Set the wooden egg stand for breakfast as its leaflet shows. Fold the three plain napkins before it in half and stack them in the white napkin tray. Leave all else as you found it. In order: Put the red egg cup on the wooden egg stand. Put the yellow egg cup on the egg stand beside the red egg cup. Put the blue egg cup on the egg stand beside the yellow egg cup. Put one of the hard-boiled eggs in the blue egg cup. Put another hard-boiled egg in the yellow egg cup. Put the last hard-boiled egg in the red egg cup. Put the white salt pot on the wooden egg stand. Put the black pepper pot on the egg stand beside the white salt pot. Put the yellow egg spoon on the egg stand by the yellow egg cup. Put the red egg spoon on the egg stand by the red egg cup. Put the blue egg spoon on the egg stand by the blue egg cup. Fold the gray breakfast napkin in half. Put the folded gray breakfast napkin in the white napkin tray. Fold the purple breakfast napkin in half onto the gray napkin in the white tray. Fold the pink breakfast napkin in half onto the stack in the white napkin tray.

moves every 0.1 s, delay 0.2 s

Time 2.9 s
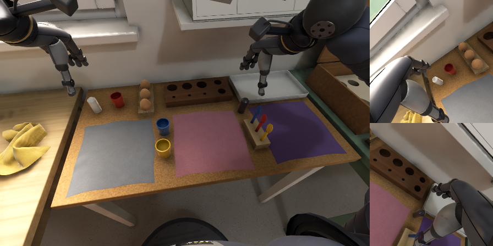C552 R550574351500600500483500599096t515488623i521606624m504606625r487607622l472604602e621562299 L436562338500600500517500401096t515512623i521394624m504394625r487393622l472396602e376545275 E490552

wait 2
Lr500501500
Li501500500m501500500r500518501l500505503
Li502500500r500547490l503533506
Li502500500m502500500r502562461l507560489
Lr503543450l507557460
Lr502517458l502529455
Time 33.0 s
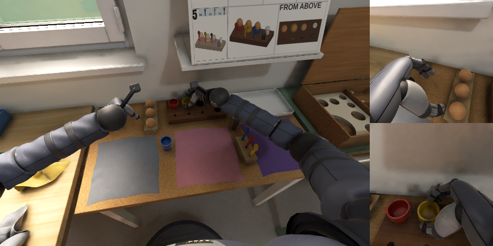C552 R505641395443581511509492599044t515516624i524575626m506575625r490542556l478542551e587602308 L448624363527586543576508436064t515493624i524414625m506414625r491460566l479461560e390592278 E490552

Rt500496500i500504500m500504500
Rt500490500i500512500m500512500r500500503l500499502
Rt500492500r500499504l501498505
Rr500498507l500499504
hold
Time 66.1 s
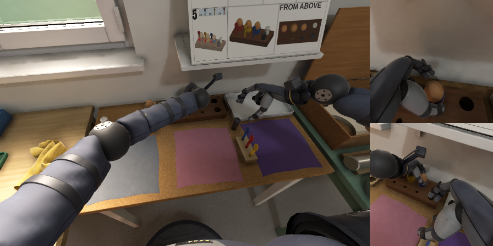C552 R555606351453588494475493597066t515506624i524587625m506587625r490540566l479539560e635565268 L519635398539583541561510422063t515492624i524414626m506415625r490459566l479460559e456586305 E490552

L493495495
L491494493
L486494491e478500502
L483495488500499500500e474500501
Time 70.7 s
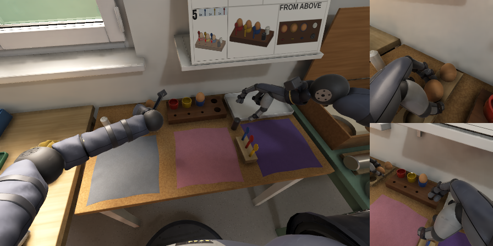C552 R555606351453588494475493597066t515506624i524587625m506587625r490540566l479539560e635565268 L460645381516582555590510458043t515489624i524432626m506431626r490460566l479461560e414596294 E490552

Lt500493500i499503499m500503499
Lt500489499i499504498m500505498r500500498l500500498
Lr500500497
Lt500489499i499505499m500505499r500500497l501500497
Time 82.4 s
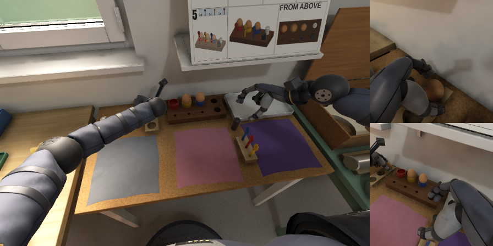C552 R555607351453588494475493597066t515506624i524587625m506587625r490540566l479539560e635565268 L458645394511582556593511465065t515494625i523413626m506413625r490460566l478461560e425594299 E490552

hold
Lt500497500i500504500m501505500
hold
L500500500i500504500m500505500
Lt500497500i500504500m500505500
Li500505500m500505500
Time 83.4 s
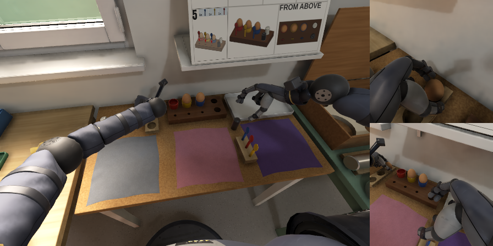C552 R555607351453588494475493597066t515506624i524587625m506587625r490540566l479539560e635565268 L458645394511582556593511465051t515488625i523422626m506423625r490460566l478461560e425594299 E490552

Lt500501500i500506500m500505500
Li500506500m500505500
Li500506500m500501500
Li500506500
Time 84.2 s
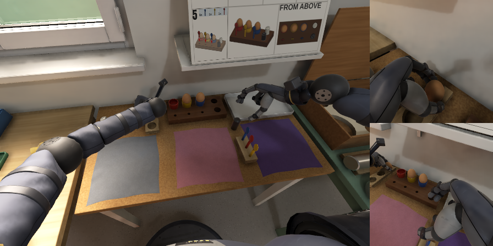C552 R555607351453588494475493597066t515506624i524587625m506587625r490540566l479539560e635565268 L458645394511582556593511465041t515488625i524432626m506431625r490459566l478461560e425594299 E490552

Lt500485498i499506498m499507498r500500497
Li499506499r500500497l500500498
Lr500500497l500500498
Lt500490499r500500497l500500498
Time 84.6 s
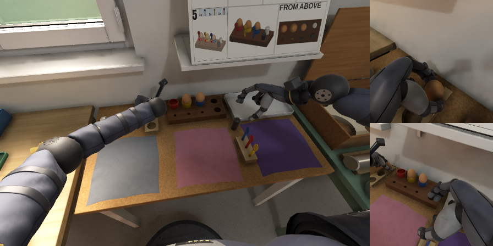C552 R555607351453588494475493597066t515506624i524587625m506587625r490540566l479539560e635565268 L458645394511582556593511466035t516484624i523434625m506433625r490459562l479460556e425594299 E490552

Li500505499l500499498
Lr500499497l500499498
Ll500499498
hold
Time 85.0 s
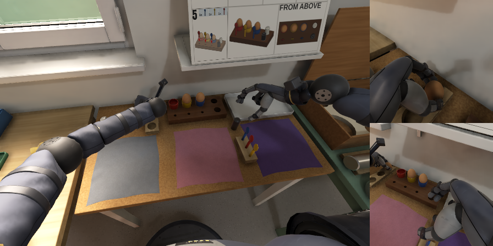C552 R555607351453588494475493597066t515506624i524587625m506587625r490540566l479539560e635565268 L458645394511582556593511465034t516483624i524434625m506433625r490459558l478459553e425594299 E490552

Lt500489499i499505499r499499499l500499498
hold
Lm500506498r500499499
L500500500r500499499
L500498500
L500496500
L500493500
L500490500
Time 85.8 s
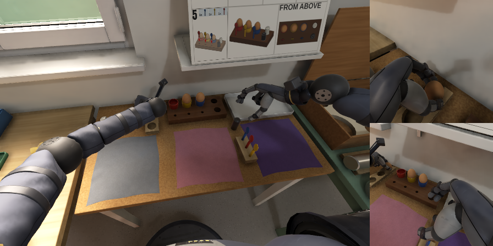C552 R555607351453588494475493597066t515506624i524587625m506587625r490540566l479539560e635565268 L458645394511582555593511465034t516483625i523434625m506433625r490457556l478458551e424594299 E490552

L501487500500501500500
L502485499500502500500
L503484499500504500500
L505484498500507500500e488491501
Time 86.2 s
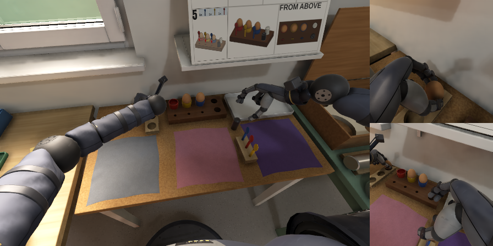C552 R555607351453588494475493597066t515506624i524587625m506587625r490540566l479539560e635565268 L459640394512582555593511464034t516483625i523434625m506433625r490457556l478458551e423592300 E490552

L509484497500510500500
L513485497500513500500
L517488498500515499500
L519491499500516500500
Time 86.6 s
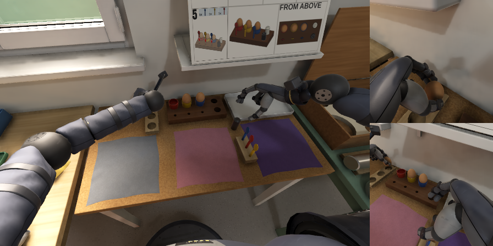C552 R555606351453588494475493597066t515506624i524587625m506587625r490540566l479539560e635565268 L462633393518582554588511453034t516483625i523434625m506433625r490457556l478458551e417589300 E490552

L521494500500516500500
L522497501500516500500e497494501
L521498501500514500500e500495502
L520499501500511499500e503497503
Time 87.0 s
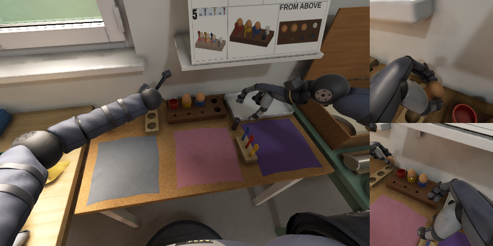C552 R555606351453588494475493597066t515506624i524587625m506587625r490540566l479539560e635565268 L472630393531583547574510434034t516483625i523434625m506433625r490457556l478458551e415587300 E490552

L519500501500508499500
L516500502500506500500
L515500502
L512500501500501500500
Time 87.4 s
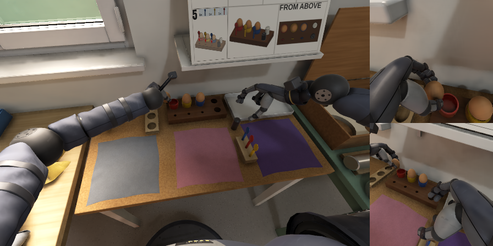C552 R555607351453588494475493597066t515506624i524587625m506587625r490540566l479539560e635565268 L481630393538582542563510423034t516483625i523434625m506433625r490457556l478458551e417586301 E490552

L510500501
L507500501
L504500501
hold
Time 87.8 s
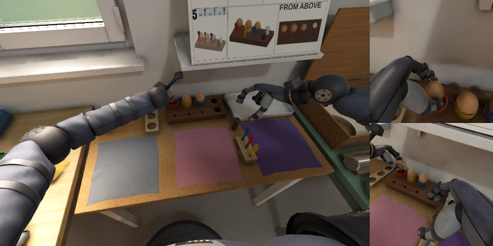C552 R555606351453588494475493597066t515506624i524587625m506587625r490540566l479539560e635565268 L486630394539583541561510422034t516483625i523434625m506433625r490457556l478458551e421587302 E490552

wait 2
L500500499
hold
L500502500
L500504500
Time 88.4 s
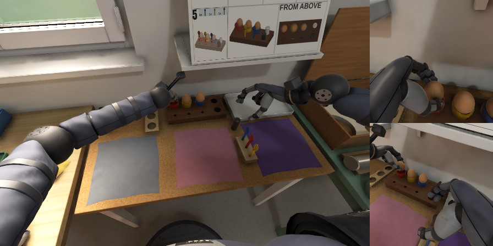C552 R555606351453588494475493597066t515506624i524587625m506587625r490540566l479539560e635565268 L486630394539582541561510422034t516483625i523434625m506433625r490457556l478458551e422587302 E490552

L500505499
L500505499
L500506500
L500507500
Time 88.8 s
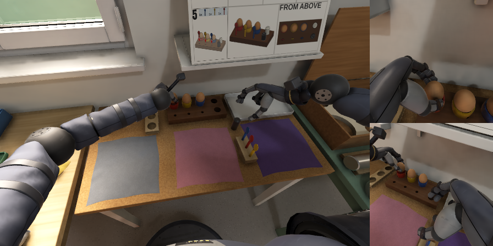C552 R555606351453588494475493597066t515506624i524587625m506587625r490540566l479539560e635565268 L486632394539583541561510422034t516483625i523434625m506433625r490457556l478458551e422588302 E490552

L500506500
L500504500
L500503500t500488498i499506498m500505499
hold
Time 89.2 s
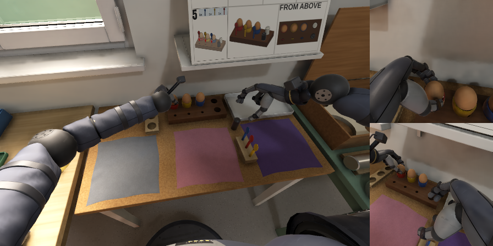C552 R555607351453588494475493597066t515506624i524587625m506587625r490540566l479539560e635565268 L487635394539583541561510422034t516483625i523434625m506433625r490457556l478458551e423589301 E490552

hold
hold
L500500500t500494499i500503499m500503499
L500499500t500500501i500500501m500501500
Lt500501500i500498500m500498500e499496501
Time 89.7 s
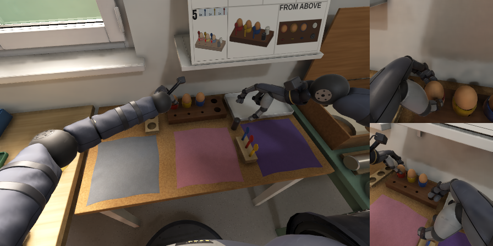C552 R555606351453588494475493597066t515506624i524587625m506587625r490540566l479539560e635565268 L487635394539583541561510422035t515484624i523435625m506433625r490457556l478458551e423589301 E490552

Lt500502500i500497500m500497500
Lt500503500i500496500m500496500
Lt500507500i500489500m500489500r500501502l500501501
Lt500512499i500482500m500483500r500503503l501503503
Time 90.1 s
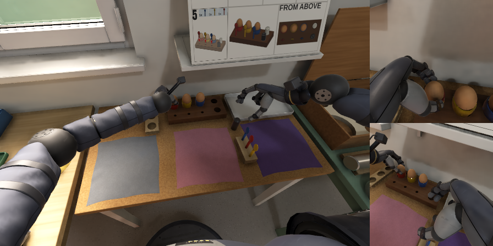C552 R555607351453588494475493597066t515506624i524587625m506587625r490540566l479539560e635565268 L487635394539582541561510422040t515486625i523431625m506430625r490457556l478458551e423588302 E490552

Lt500507500r500502506l500501504
Lt500502500r500501504l500501503
Lt500498500i500497500r500500503l501501506
Rt500505500i500495500m500496500 Lr500500502
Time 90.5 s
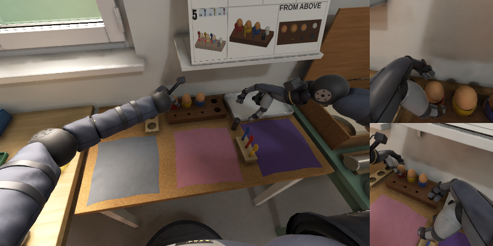C552 R555607351453588494475493597066t515506624i524587625m506587625r490540566l479539560e635565268 L487635394539582541561510422066t515495625i524414625m506414625r490460561l478460554e423588302 E490552

Rt500506500i500494500m500495500 Lr500500502
Ri500494500m500495500 L499499499r500500502
Rt500501500i500499500m500499500 L498497498r500500502
Rt500506500i499497500m500497500r500500499l500500499 L497496497r500500502
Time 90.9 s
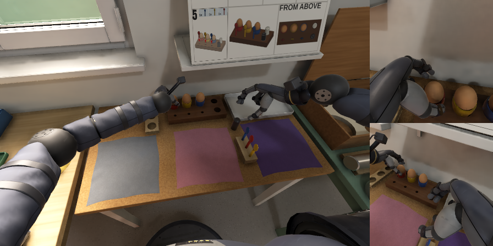C552 R555607351453588494475493597055t515511624i524582625m506583625r490540566l479539560e635565268 L487635394539582541561510422065t515493624i524413625m506413625r490460564l479461559e423588302 E490552

Rt500502500i500499500r499500500 L495495496
Rt500505500i500497500 L492494494r500500501
Rt500499500i500500501r500500501 L488493491
Ri500501500l500500501 L484493487500501500500
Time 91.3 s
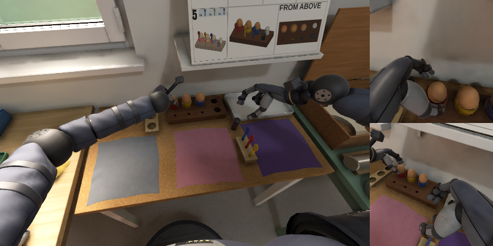C552 R555607351453588494475493597050t515515624i524580625m506580625r490540565l479539559e635565268 L484633392539583541561510422065t515493624i524413625m506413625r490460566l479461559e419588301 E490552

R498500499i500501500 L481494484
R497500499 L479493481499501501500e473494490
R494501499 L477491478498502502500e471491489
R491502499500499501500 L476490476498502502500e469490486
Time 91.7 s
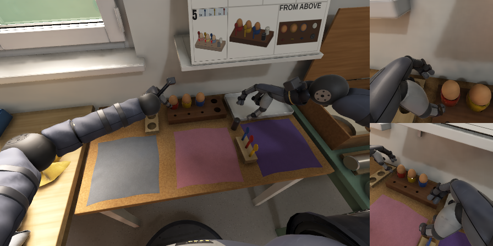C552 R554607351453588494475493597051t515514624i524580625m506580625r490540566l479539560e635566268 L476630385539583540560510421065t515493624i524413625m506413625r490460566l479461559e409587297 E490552

R485503498 L475489473497503502500
R480503498500499501500 L474487471496504503500
R475503497500499502500 L474486471496504503500
R473504497499499502500 L474486471496504503500
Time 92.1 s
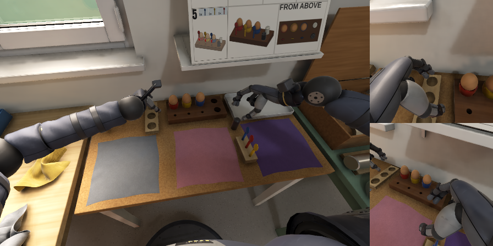C552 R548608350452587493474493596051t515514624i524580625m506580625r490540566l479539560e633575271 L465625373537586536557509418065t515493624i524413625m506413625r490460566l479461559e395582289 E490552

R472505497499499502500 L473486470496504503500e471482477
R471505497500499502500 L472485470496504504500
R471505496500499502500 L471486470496504504500
R472505496499499502500 L470488471496504503500
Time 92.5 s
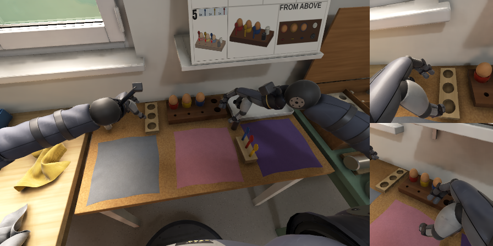C552 R535610349449586492472493596051t515514624i524580625m506580625r490540566l479539560e626587277 L453619360534589529551508415065t515493624i524413625m506413625r490460566l479461559e382575279 E490552

R472505497 L469488472496503503500
R471505497500499502500 L468489472496503504500
R471505497500498502500 L467490473497504504500e480482463
R470505498500499502500 L467489473497504504500e482479462
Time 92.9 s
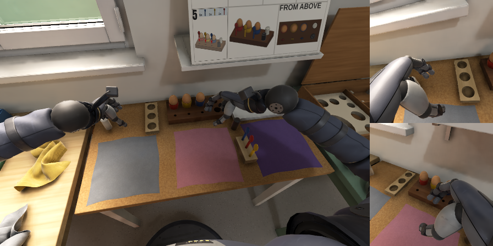C552 R523612347447584490471493595051t515514624i524580625m506580625r490540566l479539560e618597282 L439614346530593522547506412065t515493624i524413625m506413625r490460566l479461559e371569265 E490552

R468505499499499502500 L467489473496503504500
R466505501 L466490473496503504500
R463506503500499501500 L466490473496503504500
R460506503 L467490473496503504500
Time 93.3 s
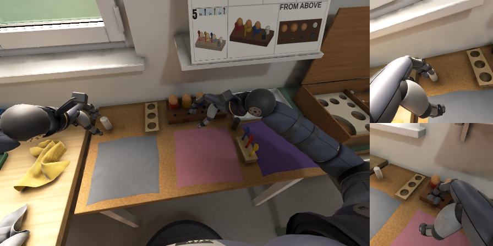C552 R508614347445583488469493595051t515514624i524580625m506580625r490540566l479539560e607605289 L424609334526595516542504409065t515493624i524413625m506413625r490460566l479461559e364560247 E490552

R459506504500500501500e462518514 L468490474497503504500
R459505504500500502500e461516512 L468490474497503504500
R459505505500499502500e462512512 L470491475497503503500
R459506505 L473492478497503503500
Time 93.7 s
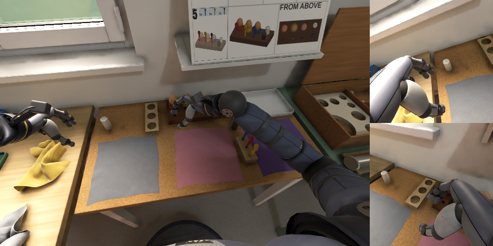C552 R490617349443581487468493595051t515514624i524580625m506580625r490540566l479539560e591612296 L409604322520597511538502407065t515493624i524413625m506413625r490460566l479461559e362555227 E490552

R459506505500500501500 L480493484497502503500
R459506505500500501500 L486496489498501502500
R459506505500500501500 L491498493499501501500
R459506505500500502500e462503505 L495499496
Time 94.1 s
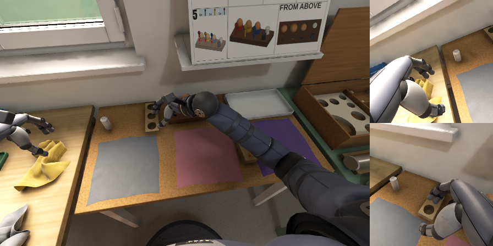C552 R472620351442581486467493594051t515514624i524580625m506580625r490540566l479539560e574615301 L400602314517598507534500406065t515493624i524413625m506413625r490460566l479461559e364553216 E490552

R458505505500499502500e465500507
R459506505e472491514 L500500500
R461506506500500501500e477483519
R463505507e479480520
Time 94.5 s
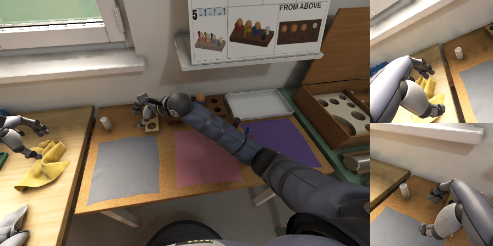C552 R453622353441579485466493594051t515514624i524580625m506580625r490540566l479539560e559614306 L399601313516598506534500406065t515493624i524413625m506413625r490460566l479461559e364552214 E490552

R466505509500500501500e479478519
R469505510e478478517
R471505511e475483511
R472505512e471489504
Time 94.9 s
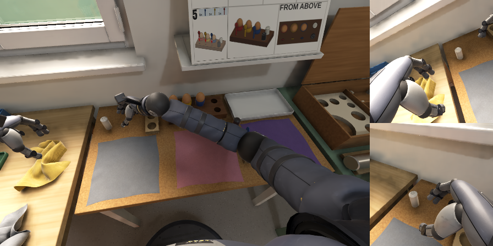C552 R437625357440579484466493594051t515514624i524580625m506580625r490540566l479539560e549605314 L399602313516598506534500406065t515493624i524413625m506413625r490460566l479461559e364552214 E490552

R472505513
R473505512e471486503
R475506511e474482505
R478507510e476481504
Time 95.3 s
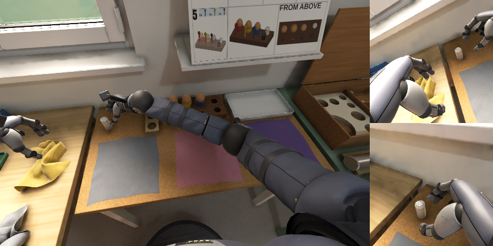C552 R424628362440579484466493594051t515514624i524580625m506580625r490540566l479539560e536599316 L399602313516598506534500406065t515493624i524413625m506413625r490460566l479461559e364552214 E490552

R482508509e479483502
R486510507e482486501
R490512504e486490500
R494512503e490492500
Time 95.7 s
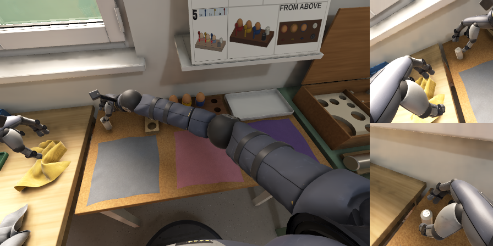C552 R416631366440579484466493594051t515514624i524580625m506580625r490540566l479539560e527591317 L399602313516598506534500406065t515493624i524413625m506413625r490460566l479461559e364552214 E490552

R497512501e493495499
R499512501e495498498
R500512500e496500498
R500511500e497500499
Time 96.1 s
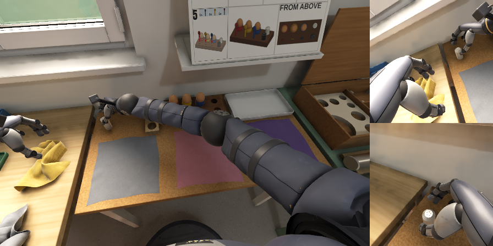C552 R414637367440579485466493594051t515514624i524580625m506580625r490540566l479539560e523589316 L399602313516598506534500406065t515493624i524413625m506413625r490460566l479461559e364552214 E490552

R500508500e497499499
R500505500e498498500
R500503500
R501502500
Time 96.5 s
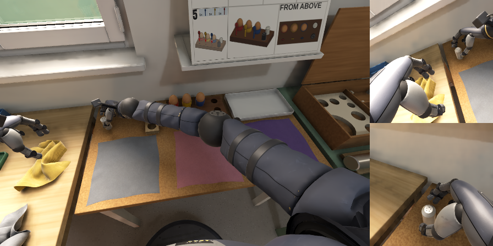C552 R414641367440579485466493594051t515514624i524580625m506580625r490540566l479539560e522588316 L399602313516598506534500406065t515493624i524413625m506413625r490460566l479461559e364552214 E490552

hold
hold
Rt500504500i500496500m500496500
Rt500505500i500495500m500495500
Rt500505500i500495500m500495500
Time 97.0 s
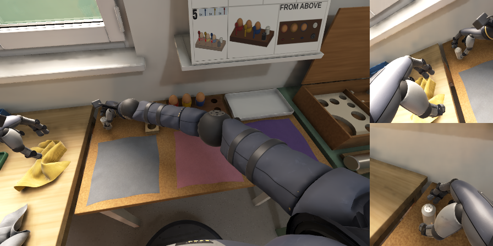C552 R414641367440579485466493594051t515514624i524580625m506580625r490540566l479539560e522588316 L399601313516598506534500406065t515493624i524413625m506413625r490460566l479461559e364552214 E490552

Rt500504500i500495500m500495500
Rt500504500i500495500m500495500
Ri500495500m500495500
Rt500504500i500495500m500495500
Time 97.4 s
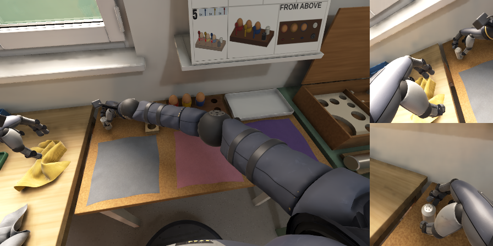C552 R414641367440579485466493594038t515520624i524573625m506573625r490540566l479539560e522588316 L399601313516598506534500406065t515493624i524413625m506413625r490460566l479461559e364552214 E490552

Rt500504500i500495500m500495500
Rt499504500i500495500m500495500
Rt499504500i500494500m500495500
Rt500499500i500494500m500499500
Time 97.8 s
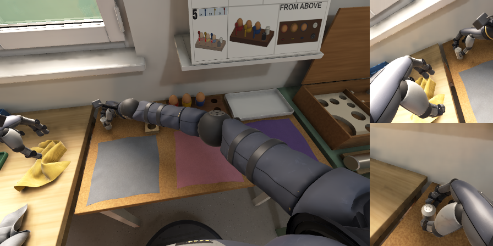C552 R414641367440579485466493594028t516524624i524567626m506566625r490540566l479539560e522588316 L399601313516598506534500406065t515493624i524413625m506413625r490460566l479461559e364552214 E490552

Rt500503499i500498499m500499499
Rt501509498i499497499m500496498r500500498l500500498
Rt501515497i499496498m500494498r500500497l501500497
Rt501512498i499496499m500495499
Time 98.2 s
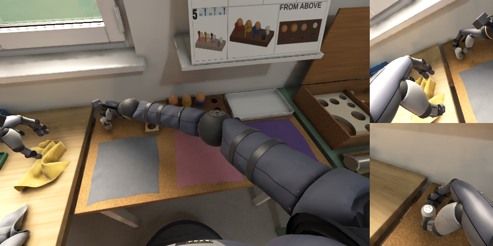C552 R414641367440579485466493594026t515523624i524564626m506565625r490540566l479539560e522588316 L399601313516598506534500406065t515493624i524413625m506413625r490460566l479461559e364552214 E490552

Ri499495499r500500497l501501497
Rm500494498r500500497
Rr500500497l500500498
Ri499494498r500500497l500500498
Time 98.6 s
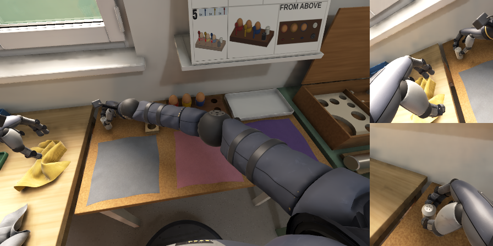C552 R414641367440579485466493594024t515525624i524564626m506565626r490540562l479540556e522588316 L399601313516598506534500406065t515493624i524413625m506413625r490460566l479461559e364552214 E490552

Rt501512497l500500498
R500499500r500501497l500501498
R500498500l500501498
R501495500t501513497l500501498
R503493500m500494498r499501498
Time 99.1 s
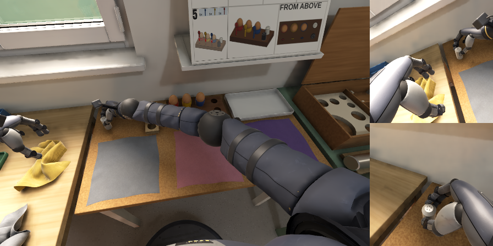C552 R414641367440579485466493594024t515525624i524564625m506564625r490541558l479541553e522588316 L399601313516598506534500406065t515493624i524413625m506413625r490460566l479461559e364552214 E490552

R506490499l500501499
R509488498m499493497r499501499
R516487497i499494498r500502499e522496512
R522488495t501514496e530496513
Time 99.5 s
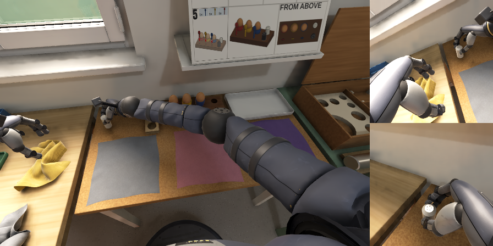C552 R416637366440579485466493594024t515525624i524564625m506564625r490542556l478542551e526588319 L399601313516598506534500406065t515493624i524413625m506413625r490460566l479461559e364552214 E490552

R528490494t501515496e535500511
R531492493
R533493492
R535494492
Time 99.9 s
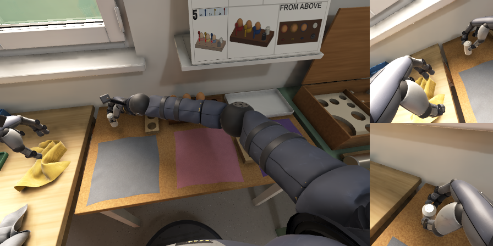C552 R428632364440579485467492594023t515526624i524564625m506564625r490543556l478542551e541588323 L399602313516598506534500406065t515493624i524413625m506413625r490460566l479461559e364552214 E490552

R537495494499500500500
R539496496
R541497498499501500500
R542498499
